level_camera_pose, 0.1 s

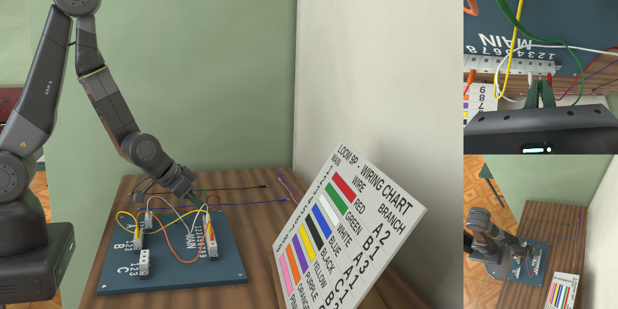R -76 405 1026, 60 75 27, -40 0 92, 7. Base. Camera 479, 0 25 97, 100 1 0
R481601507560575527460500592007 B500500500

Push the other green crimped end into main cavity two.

R481602506560575527460500591000
